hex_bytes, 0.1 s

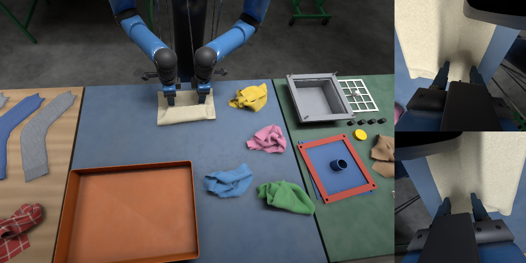R -80 681 447, 0 100 0, 13 0 -99, 50. L 54 682 464, 0 100 0, -13 0 99, 50. Base. Camera 704, 5 92 39, 100 -6 0

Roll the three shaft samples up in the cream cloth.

7F67C07FD80080080078A7D683080580080080077C800800800
